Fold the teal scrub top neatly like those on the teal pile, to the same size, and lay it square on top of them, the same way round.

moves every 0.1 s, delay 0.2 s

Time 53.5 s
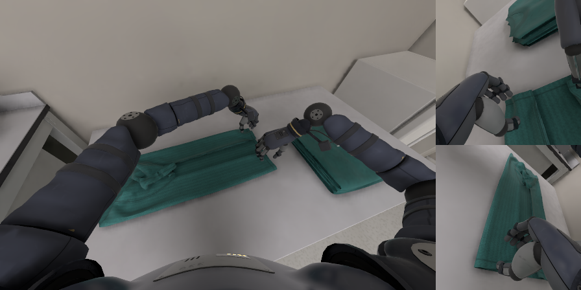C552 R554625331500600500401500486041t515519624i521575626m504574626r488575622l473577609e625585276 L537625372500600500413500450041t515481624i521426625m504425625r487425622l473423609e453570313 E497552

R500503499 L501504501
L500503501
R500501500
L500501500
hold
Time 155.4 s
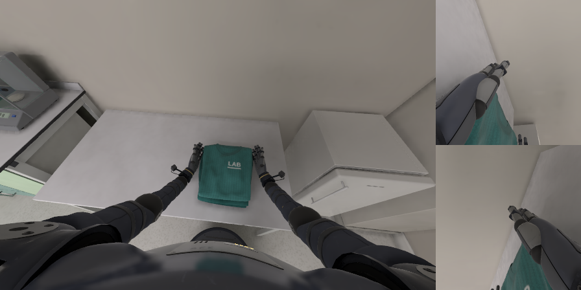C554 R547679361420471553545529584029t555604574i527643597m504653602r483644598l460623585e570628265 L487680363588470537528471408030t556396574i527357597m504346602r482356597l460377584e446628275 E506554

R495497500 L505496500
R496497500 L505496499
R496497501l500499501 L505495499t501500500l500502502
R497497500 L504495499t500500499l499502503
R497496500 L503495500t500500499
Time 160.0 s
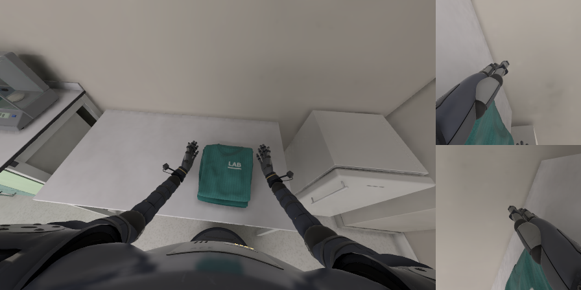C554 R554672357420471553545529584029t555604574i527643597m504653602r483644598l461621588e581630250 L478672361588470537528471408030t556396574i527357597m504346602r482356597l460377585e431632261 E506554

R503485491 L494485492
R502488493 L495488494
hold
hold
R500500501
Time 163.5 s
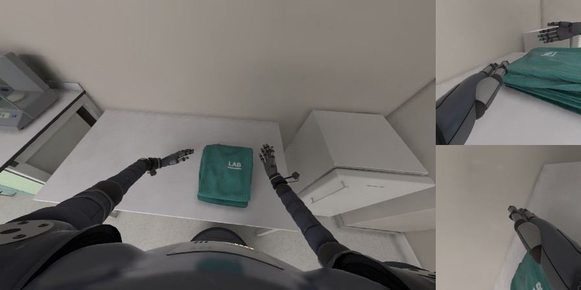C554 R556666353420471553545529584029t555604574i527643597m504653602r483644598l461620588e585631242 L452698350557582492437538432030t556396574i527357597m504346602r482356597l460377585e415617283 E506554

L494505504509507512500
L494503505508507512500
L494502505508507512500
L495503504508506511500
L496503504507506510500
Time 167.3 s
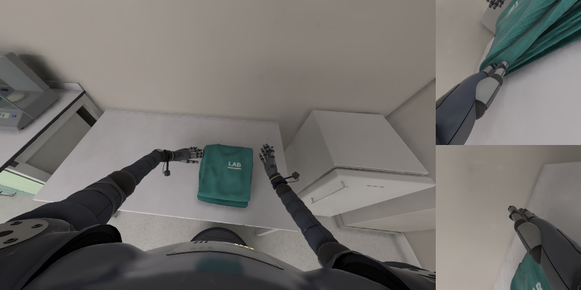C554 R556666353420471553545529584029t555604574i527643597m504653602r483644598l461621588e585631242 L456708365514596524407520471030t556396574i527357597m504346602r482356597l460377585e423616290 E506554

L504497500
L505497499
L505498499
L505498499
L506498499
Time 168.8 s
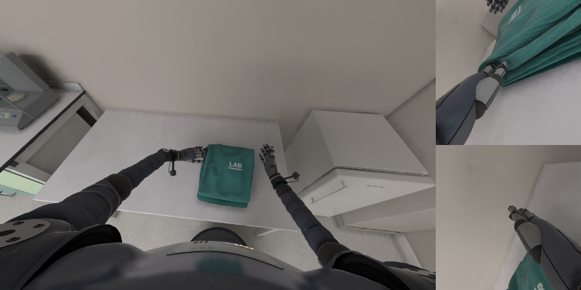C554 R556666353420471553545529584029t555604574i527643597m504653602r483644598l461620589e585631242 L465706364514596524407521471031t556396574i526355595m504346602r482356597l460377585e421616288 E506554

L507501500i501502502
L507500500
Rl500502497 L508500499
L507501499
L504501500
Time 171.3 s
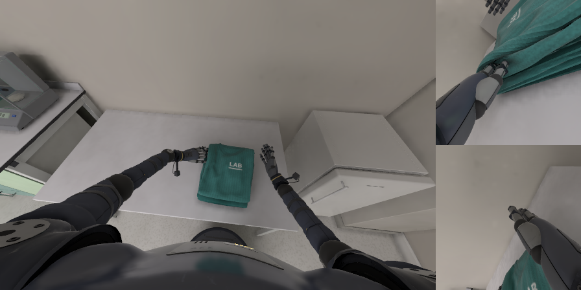C554 R555668351414478547543519588029t555604574i527643597m504653602r483644598l461621588e587630244 L470706364514596524407521471030t556396574i527357597m505347602r482356597l460377585e422617288 E506554

R501507495505494488500 Li501501502
R502507495505494488500
R503508496505494488500
R503508496505494487500
R504508496505494487500 Lm499501501
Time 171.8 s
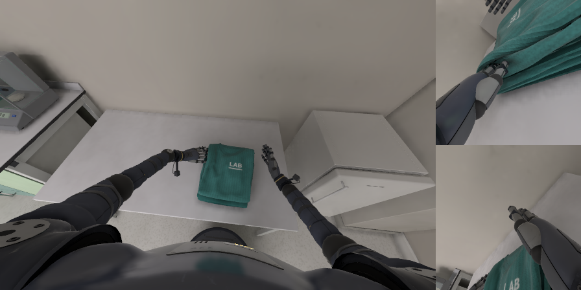C554 R556672348407494536536502593029t555604574i527643597m504653602r483644598l461621588e590628248 L470706364514596524407521471030t556396574i527356597m505346602r482356597l460377585e422617288 E506554

R505508496506494487500 Li500501501
R505509497506493486500
R505509497506493486500
R506509497506493486500l500499500 Li501502501m501500500
R507508498506493485500
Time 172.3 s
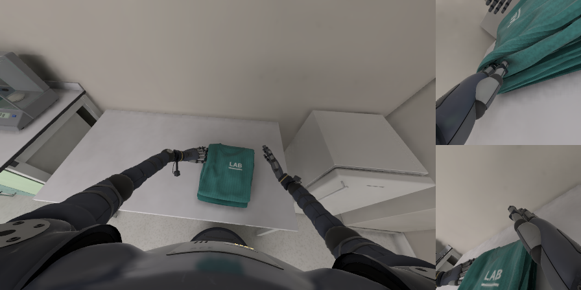C554 R558678346404515525522484596029t555604574i527643597m504653602r483644598l461621588e592625253 L470706364514596524407521471030t556396574i527356597m504347602r482356597l460377585e422617288 E506554

R508508498506493485500l499502497
R509507498506493485500l499504495 Li501502502
R509507499506493485500
R510507500506493485500
R510508499506493485500
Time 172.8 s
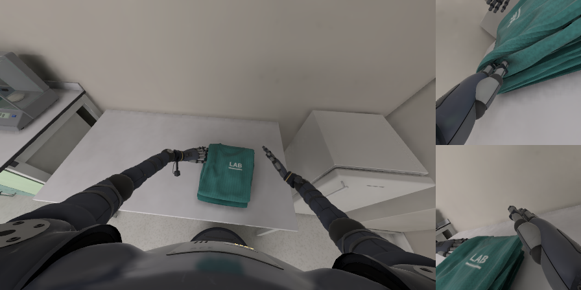C554 R563683344409539515503469595029t555604574i527643597m504653602r483644598l461620589e596622258 L470706364514596524407521471030t556396574i527357596m504347602r482356597l460377585e422617288 E506554

R510508500506493485500
R510508500506493485500 Li500502503
R511508501506493485500
R512509501506493485500
R511508502507493485500
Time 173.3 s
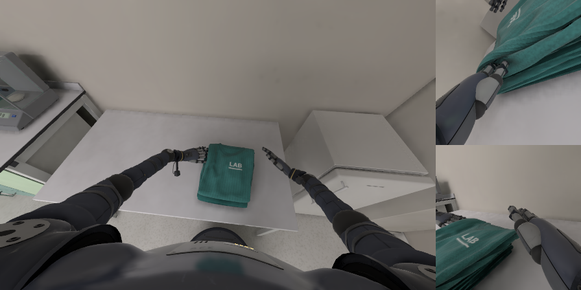C554 R569689344422562510480461590029t555604574i527643597m504653602r483644598l461620588e598619262 L470706364514596524407521471030t556396574i527356597m504347602r482356597l460377585e422617288 E506554

R511508502506493485500
R511507503506493485500
R510507503506493485500
R510506503506493486500
R510506503506493486500
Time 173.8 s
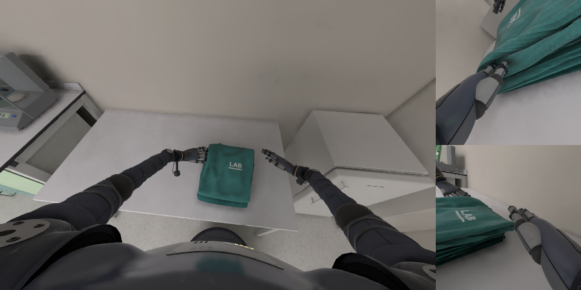C554 R576694345442581510457459580029t555604574i527643597m504653602r483644598l460620588e600616266 L470706364514596524407521471030t556396574i527357597m504347602r482356597l460377585e422617288 E506554

R511505503506494486500
R510504504506494486500
R509504504505494487500
R508504504505494488500
R508504503505494487500
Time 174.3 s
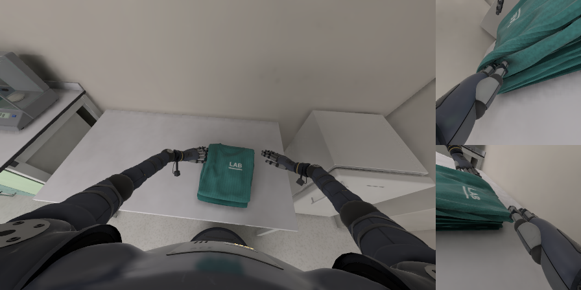C554 R582697347463592513437465570029t555604574i527643597m504653602r483644598l460621588e602613267 L470706364514596524407521471030t556396574i527357597m504347602r482356597l460377585e422617288 E506554

R508504504505495488500
R507504504505495489500 Lm499500500
R506504503505495489500e500501498
R507503504505495489500e501501498
R506504503504495489500
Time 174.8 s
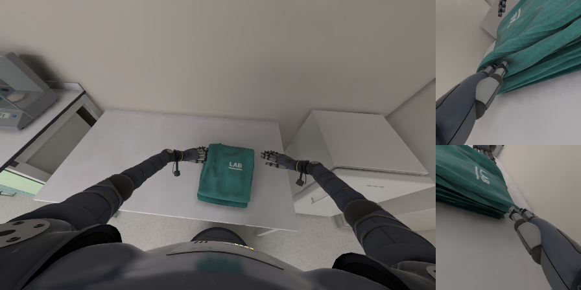C554 R587699349483597520424474559029t555604574i527643597m504653602r483644598l460621588e604613267 L470706364514596524407521471030t556396574i527357597m504347602r482356597l460377585e422617288 E506554

R505505503504495490500
R504506503503496493500 Lm501500501
R503508501l500499501
R501507500l500502497
Li501502502m500499499
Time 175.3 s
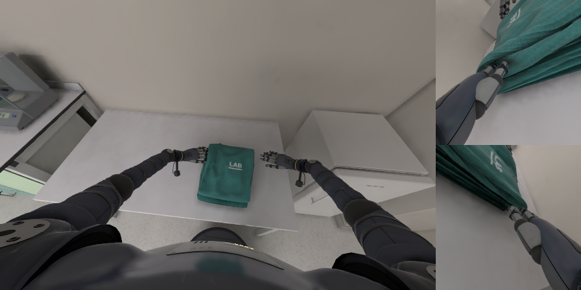C554 R590702351495597524416483552029t555604574i527643597m504653602r483644598l460620588e603613268 L470706364514596524407521471030t556396574i527357597m504346602r482356597l460377585e422617288 E506554

Lm500499498
hold
Lm500499498
hold
Lm500498497
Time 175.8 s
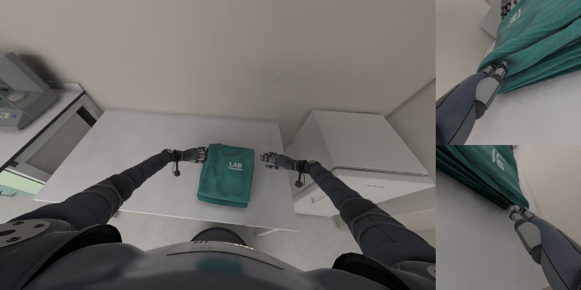C554 R590703351495597524416483552029t555604574i527643597m504653602r483644598l461621588e602613268 L470706364514596524407521471030t556396574i527357597m504347603r482356597l460377585e422617288 E506554

Li501501502
Lm501498496
R498501500 Lm501498496
R495502500 Lm500498495
R492504501500500499500 Lm500497493
R491504501 Lm500497493
R491503501 Li500501501m500500501
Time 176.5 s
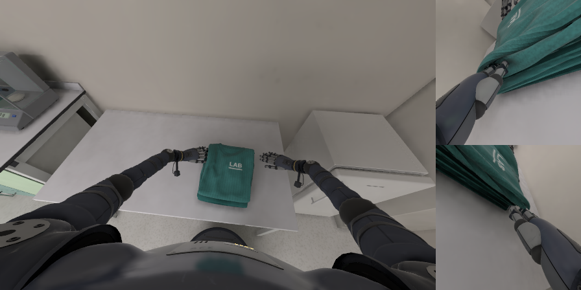C554 R588704351496597524416483552029t555604574i527643597m504653602r483644598l461621588e602613268 L469706364515596524407521471031t556396574i527356597m505345600r482356597l460377585e422617288 E506554

R491502501500501500500 Lm500500502
R491502501
R492502500 Lm500503504
R492501500 Lm500502503
R492501501 Li501502501
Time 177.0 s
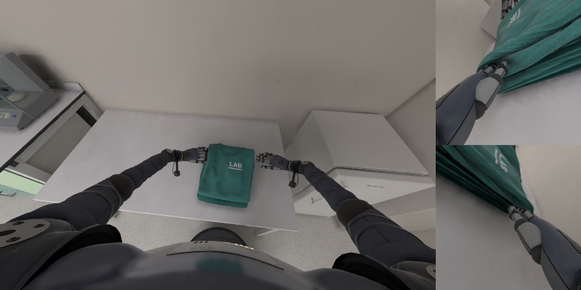C554 R583705351496597524417483553029t555604574i527643597m504653602r483644598l461621588e600614268 L469706364514596524407521471031t556396574i527356597m505345599r482356597l460377585e422617288 E506554

R492500501
R492500501
R493500501l500499501
R492500501l499502497 Lm500501501
R492500501
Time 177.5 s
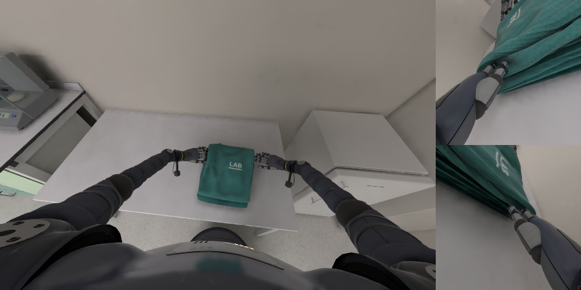C554 R579706352496597524417484553029t555604574i527643597m504653602r483644598l461621588e600615268 L470706364514596524407521471030t556396574i527357596m505346601r482356597l460377585e422617288 E506554

R493500500 Li500502502
R493500500
R493500500 Li500502503
R493500501 L499501500500500501500m499501501
R494500501
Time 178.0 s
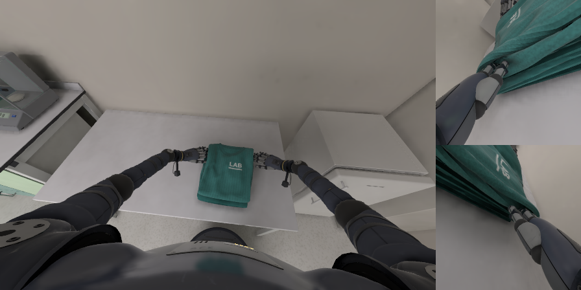C554 R575705352496597525417483553029t555604574i526643597m504653602r483644598l460621588e599615267 L470706364514596524407521471030t556396574i527357596m505346602r482356597l460377585e422617288 E506554

R494500501 L500501500
R494500501i501500500
R494500501
R494500501 Lm500501501
R494500501i500501500 Li501502502
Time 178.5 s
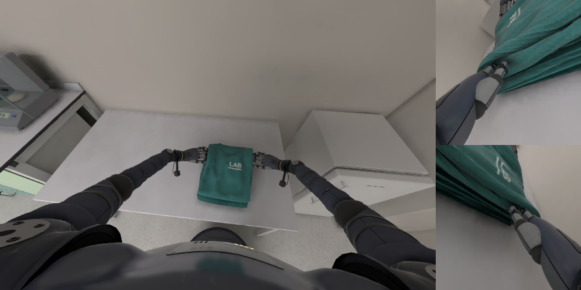C554 R572705352496597525417483553030t555604574i527643597m504653602r483644598l460621588e599615268 L470706364514596524407521471030t556396574i526357597m504347602r482356597l460377585e422617288 E506554

R494501501
R494501500
R494500500l500499501 Li501502503
R494500500i501501499l500502497
R494500501m501500500
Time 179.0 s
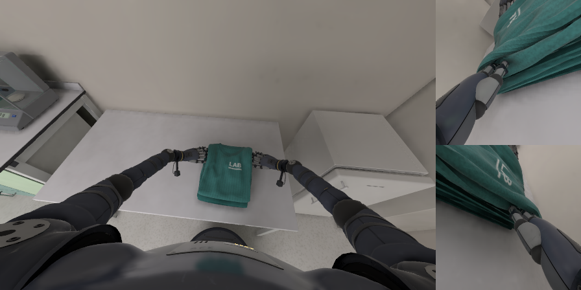C554 R569705353496597524417483553030t555604574i527644597m504653602r483644598l460620588e598616268 L470706364514596524407521471030t556396574i527356596m504347602r482356597l460377585e422617288 E506554

R495500501i501501498 Lm501501501
hold
Ri500500499 Li501502502
hold
Rm500500501
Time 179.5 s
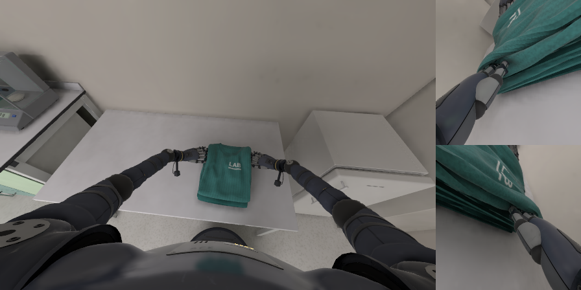C554 R567705353496597525417483553029t555604574i527643598m505653602r483644598l461621588e598616268 L469706364514596524407521471030t556396574i527357597m505347602r482356597l460377585e422617288 E506554

Ri500501497
Ri500501497 Lm500500501
Ri500501496m500499500 Lm500500501
Ri500503494 Lm500500501
Ri500503494 Lm500501500
Ri500501500m500499500
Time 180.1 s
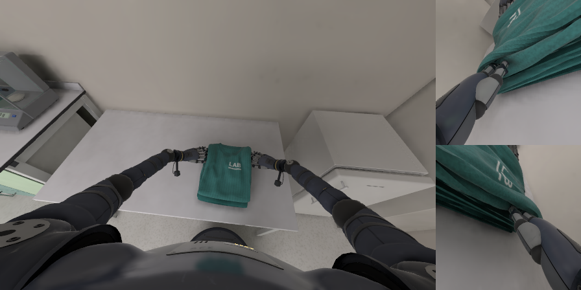C554 R567705353496597525417483553029t555604574i527643596m505652604r483644598l461621588e598616268 L469706364514596524407521471030t556396574i527356597m505346602r482356597l460377585e422617288 E506554

Rm500500499 Lm500500499
Ri500498504 Lm500501499
Rm500500498 Lm500500499
Rm500501497 Lm500500498
Rm500501496 Lm500500497
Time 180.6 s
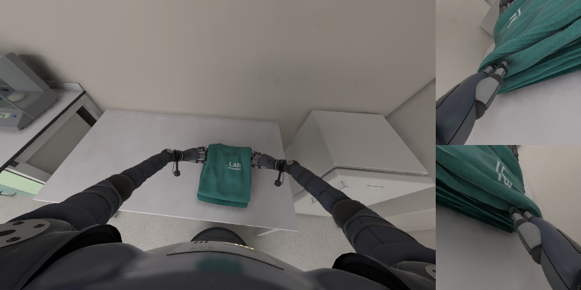C554 R567705353496597525417483553029t555604574i527644597m504651605r483644598l461621588e598616268 L470706364514596524407521471029t556396574i527357597m504348604r482356597l460377585e422617288 E506554

Rm500502495 Li500501501
Rm500505491 Lm500497493
Rm500504495
Rm500499502l500499501 Lm499500500
Rm500498504l499502497 Lm500501503
